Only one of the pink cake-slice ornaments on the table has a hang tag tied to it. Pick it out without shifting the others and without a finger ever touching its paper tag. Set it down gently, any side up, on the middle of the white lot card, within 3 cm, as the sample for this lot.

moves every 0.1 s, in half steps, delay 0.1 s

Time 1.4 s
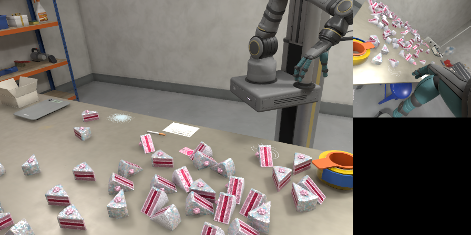C525 R604577472500600500403500475081t513490603i518589604m503590605e603511553

R498498500
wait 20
R477504500496508501500t500503501i500497501m500497500
R453510493490518502500t500509501i500491501m500491500
R420518487485530506500t500512501i500489501m500488500
R396524481479540507500t500512500i500488500m500488500
R372528476476548510500t500503500i500499500m500499500
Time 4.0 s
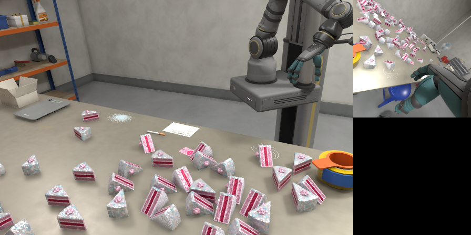C525 R596579470498600495401497485067t513500605i518578606m503579605e602511553

R359532473472554511500t500515500i500491500m500495500
R351534473470558512500t500504500i500497500
R349536472470558512500m500495500
R347536472470558512500t500508499i500495499m500496499
R348534470470558512500t500498500i500500499m500499500
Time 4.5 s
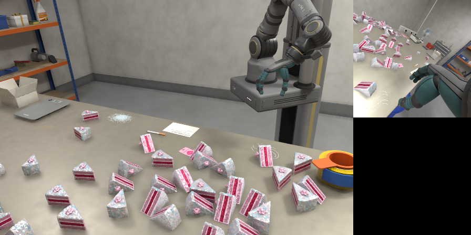C525 R567586464485597479404491526051t513508605i518572606m503573605e600515545

R348536470470560512500i500501500
R350538470470560514500
R352544469470560514500
R358552470470558514500
R373560472472552511500
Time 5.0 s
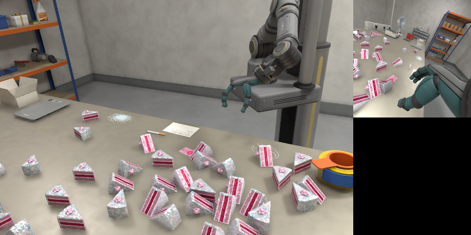C525 R536593457465589470424493565052t513507605i518572605m503572605e596526528

R395568475476546510500
R425564480481534507500
R453556487489520505500
R476536494492510502500
hold
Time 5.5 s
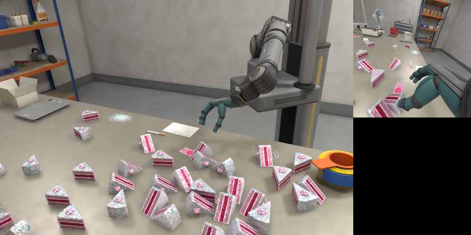C525 R518606452452582469445499583053t513507605i518572605m503572605e586546515

hold
R500500500
hold
hold
R500514498500502500500
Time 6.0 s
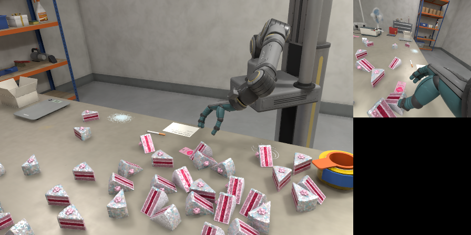C525 R517607452452582469446500584053t513507605i518572605m503572605e585548515

R499532496500506500500
R494550493502508500500
R491558490500508500500
R487554491
R488548495
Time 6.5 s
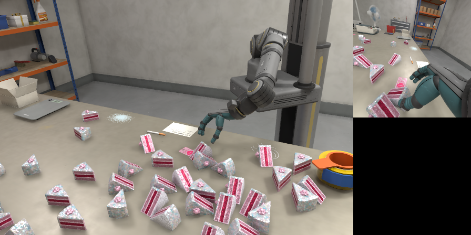C525 R516615450451582471449500586053t513507605i518572605m503572605e583555513

R489538497
R491530498500500500500
R493520498
hold
hold
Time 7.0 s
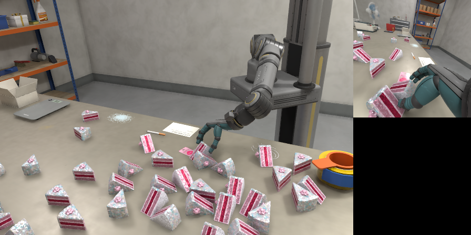C525 R514623449450582471450500587053t513507605i518572605m503572605e580564511

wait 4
R499496502
hold
hold
hold
Rt500502500i500498500m500497500
Rt500504500i500495500m500495500
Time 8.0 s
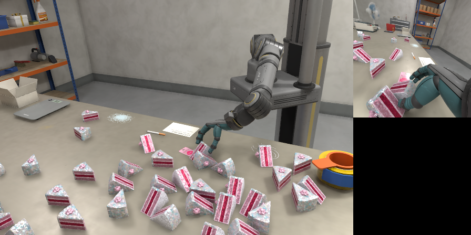C525 R514622449450582471450500587053t513507605i518572605m503572605e580564511

Rm500495500
Rt500504500i500495500m500495500
Rt500504500i500495500m500495500
Rt500504500i500495500m500495500
Rt500504500i500495500m500495500
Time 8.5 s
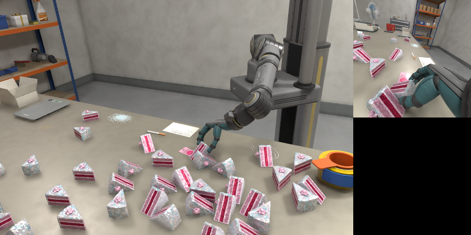C525 R514622449450582471450500587039t513512605i518564605m504564605e580564511

Rt500504500i500494500m500495500
Rt500500499i500494500m500495500
Rt500503499i500498499m500499499
Rt500510499i500497499m500499499
Rt501516498i500494499m500498499
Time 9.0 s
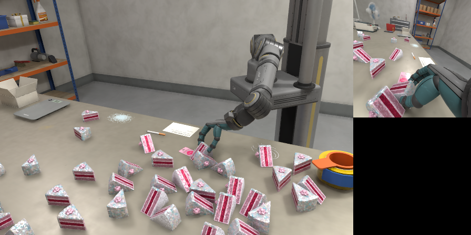C525 R514622449450582471450500587034t513513604i518560605m504560605e580564511

R499498502t501515497i500492498m500496499
R499488504t501515497i499490498m500494499
R497476505
R496462507
R494450510
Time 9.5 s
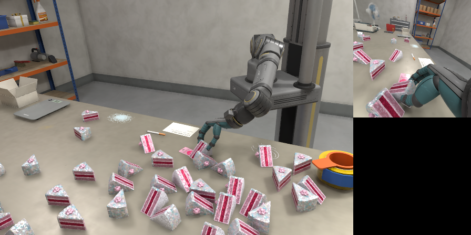C525 R514620449450582471450500587032t513516604i517560605m503561605e580563511

R495432512
R491414515500498500500
R483406521500490500500
R470410528500480500500
R454430538500470500500
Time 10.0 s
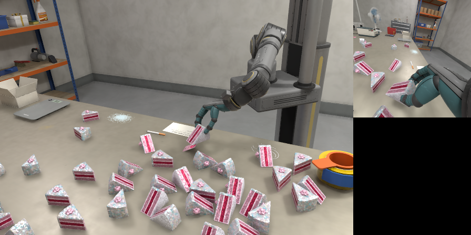C525 R512605452451582470447500585032t513516604i517560605m503561606e581551514

R441454546500464500500
R441474546500466500500
R452488537500472500500
R469494524
hold
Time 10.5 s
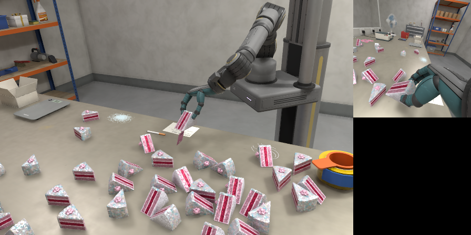C525 R502597460459582460430500571032t513516604i517560605m503561606e582535522

hold
hold
hold
hold
hold
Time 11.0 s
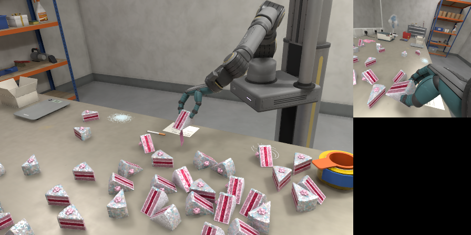C525 R501597460460582459429500570032t513516604i517560605m503561606e582533523

hold
hold
hold
R481504515500486500500
R462510530500470500500
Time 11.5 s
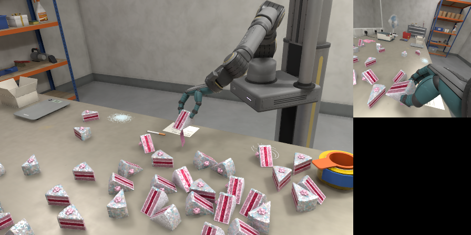C525 R501597460460582459429500570032t513516604i517560605m503561606e582533523

R442520556500450500500
R434530574500434498500
R443542595500422500500
R465552608500416498500
R494560617500420498500
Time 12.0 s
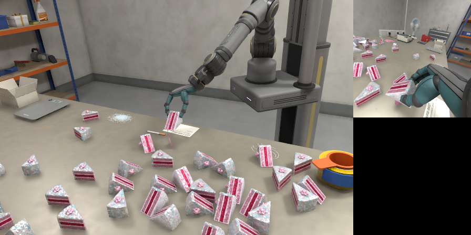C525 R490603473478582447407499536032t513516604i517560605m503561606e578526530

R515562618499432496500
R528558611498456499500
R527554600
R522548579498492500500
R515544558
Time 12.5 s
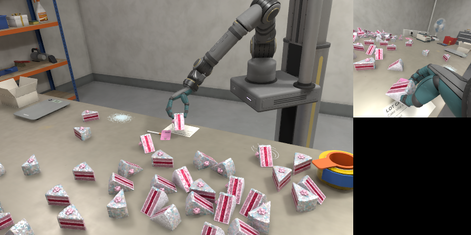C525 R493615495500582443400500500032t513516604i517560605m503561606e578527529

R509536537t500514498i500490498m500494498
R505530521
R502520510
hold
hold
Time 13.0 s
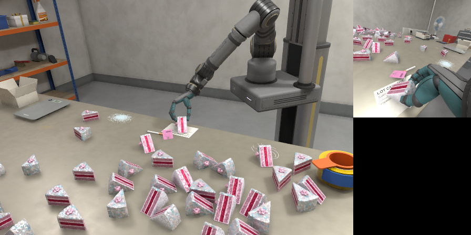C525 R495622502500582443400500500032t512515605i517559605m503560605e577531526

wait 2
Rt500512498i500493499m500496499
Rt500504500i500498500m500499500
Rt500499500i500501500m500501500
Rt500499500i500501500m500501500
Rt500498500i500502500m500502500
Rt500498500i500502500m500502500
Rt500495500i500507500m500506500
Rt500494500i500509500m500509500
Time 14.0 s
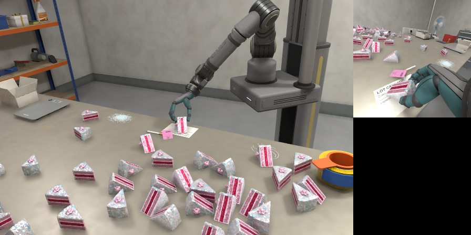C525 R495622502500582443400500500038t512512605i518562606m503562605e577531526

Rt500496500
hold
hold
hold
hold
R500480506t500494500i500507500m500507500
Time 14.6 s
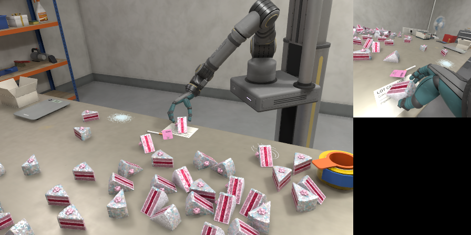C525 R495622501500582443400500500051t512507605i518571606m503571605e577531526

R500458515t500488500i500513500m500512500e509468527
R500428523t501484499i500513500m500516500e515444550
R499408529t501488498i500510499m500512500e518430572
R499394535i500506498e519420594
R499394535e518424607
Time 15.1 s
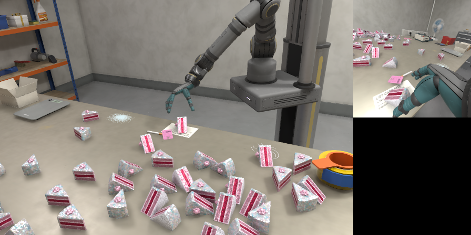C525 R495611505500582443400500500081t513491604i518586605m503588606e579524533

R498408532e517438601
R498430525
R498458517
hold
hold
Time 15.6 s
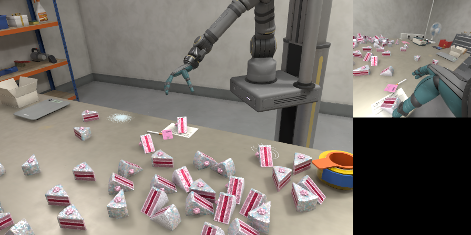C525 R495595510500582443400500500081t513489603i518589604m503589606e582512551

R498498500
hold
hold
hold
hold
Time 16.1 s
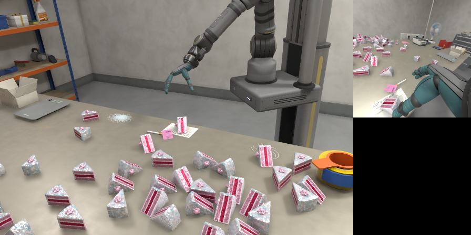C525 R495595510500582443400500500081t513489603i518589604m503589606e582511552

hold
hold
hold
hold
hold
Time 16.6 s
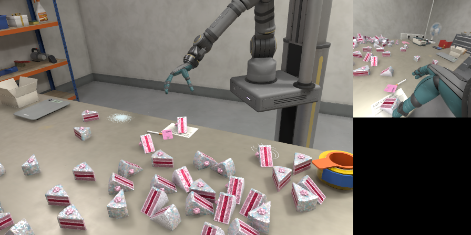C525 R495595510500582443400500500081t513489603i518589604m503589606e582511552

done
